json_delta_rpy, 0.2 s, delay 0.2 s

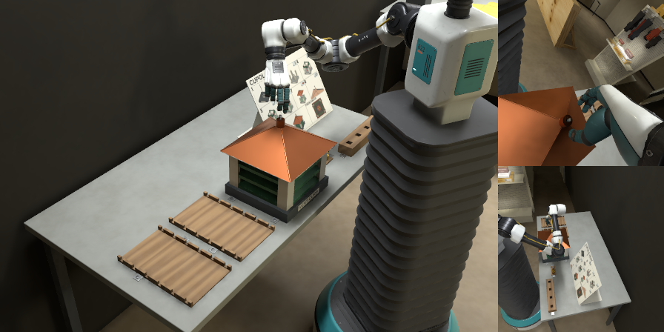R 386 -254 337, 1 0 -100, 29 96 0, 47, tips 15 14 125, 23 81 126, 6 70 122, -10 40 66, -21 39 59. Base. Camera 1071 1164 1222, -31 -75 -58, -93 37 1

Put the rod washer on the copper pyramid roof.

{"arm": {"grip": 0.74, "thumb": {"thumb_x": 0.0, "thumb_y": -1.6, "thumb_z": -0.6}, "index": {"index_x": 0.0, "index_y": 2.2, "index_z": -0.6}, "middle": {"middle_x": 0.0, "middle_y": -0.3, "middle_z": -4.7}}}
